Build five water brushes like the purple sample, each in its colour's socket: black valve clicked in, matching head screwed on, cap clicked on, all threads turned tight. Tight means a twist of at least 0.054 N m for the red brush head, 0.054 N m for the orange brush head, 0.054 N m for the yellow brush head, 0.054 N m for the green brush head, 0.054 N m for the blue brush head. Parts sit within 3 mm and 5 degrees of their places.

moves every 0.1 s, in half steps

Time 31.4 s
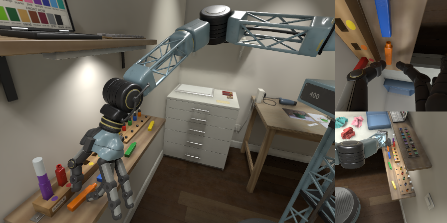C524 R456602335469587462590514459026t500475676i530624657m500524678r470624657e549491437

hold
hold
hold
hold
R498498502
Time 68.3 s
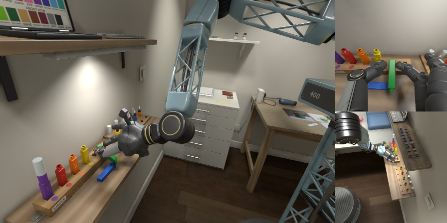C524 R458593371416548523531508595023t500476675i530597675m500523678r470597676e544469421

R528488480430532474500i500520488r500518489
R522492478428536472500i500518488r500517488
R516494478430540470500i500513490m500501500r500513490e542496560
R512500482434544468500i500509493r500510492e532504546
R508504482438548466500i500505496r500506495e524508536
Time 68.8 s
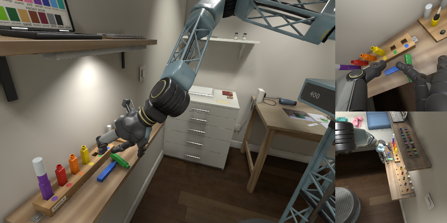C524 R464592365437577510565545562025t500475675i530622659m500523678r470621660e554466436

R504506484444550464500e514512524
R502510484448550462500i500501499r500502499e506518516
R498512488454552462500e500532514
R496514488458554460500e496548514
R496518490464554458500
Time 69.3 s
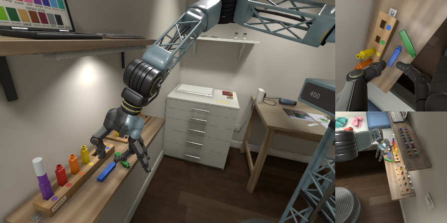C524 R465595362466594495594534506026t500475675i530623658m500524678r470625657e555473440

R496520494470550460500i500502498
R496524496478542468500
R496524498486528478500
R496520500492516488500
R496512500i500503497
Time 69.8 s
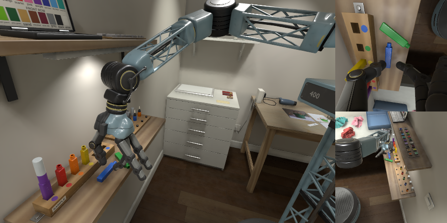C524 R465601360488598485595508471026t500475675i530623659m500524678r470625657e553484440

R500506500500502498500
hold
hold
hold
R498504504
R498510504
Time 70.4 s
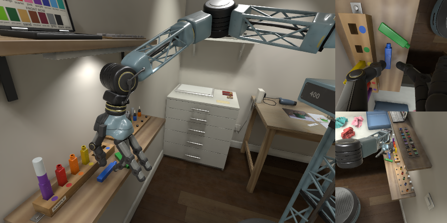C524 R465602360488598486595507470026t500475675i530622659m500524678r470625657e552485440

R498516504
R498518502500498502500
R496516502
R498512500
R504506498
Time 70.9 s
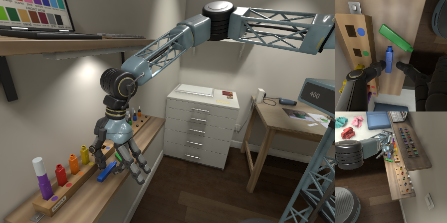C524 R464606361488598486595508471026t500475675i530622659m500524678r470625657e552487440

R512502496
R516500496
R516498496
R510494498t500499501
R504488502498500500500
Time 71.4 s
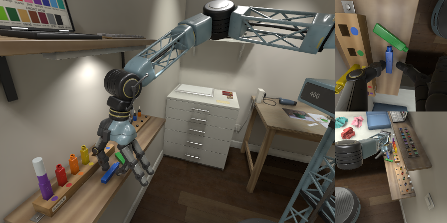C524 R467606360488598485595508471026t500474676i530622659m500524678r470625657e552486440

R502488514488500504500
R506490528478498508500
R508492536470498510500t500501500
R508492536468498510500e573562583
R506492534470498510500
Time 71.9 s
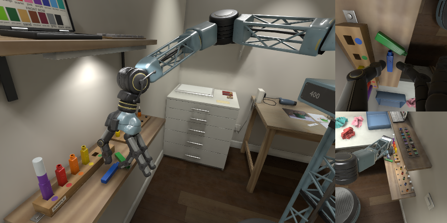C524 R468603365483594471595508471027t500474676i530622659m500524678r470625657e564493454

R506492534472498510500
R504494522480498508500
hold
hold
hold
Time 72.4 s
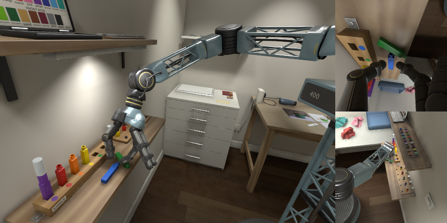C524 R469602370478587456595509471026t500474676i530622659m500524678r470625657e574502463

hold
R500508498500496500500
R498516494502492500500
R496526492
R494528492500496500500
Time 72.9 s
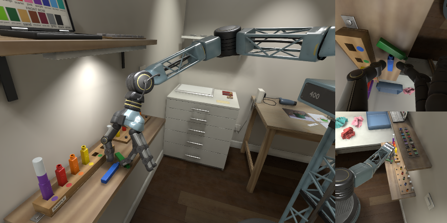C524 R468605369480587455596509474026t500474676i530622659m500524678r470625657e572505462

R496524492
R496516494
R498508496
R500506498m500500501
hold
Rt500504499i500502498m500499501
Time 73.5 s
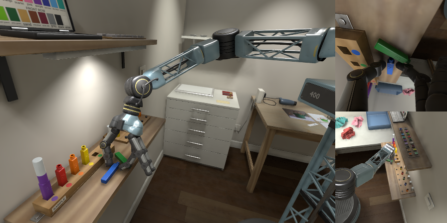C524 R468608368480587455596509475025t500474676i530622659m500523677r470625657e571507461

Rt500506500m500497501
hold
Rt500505500m500497501
Rt500504500m500497501
Rt500502499m500498500
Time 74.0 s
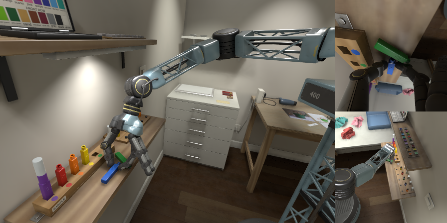C524 R468608368481587455596509475018t500480676i530621660m500521678r470625657e571507461

Rt500505498i500501499m500493498r500497502
Rt500509496i500496503m500487495r500493506
Ri500493506m500486495r500493506
Rt500509497i500492506r500492506
Rt500509497i500494504r500492506
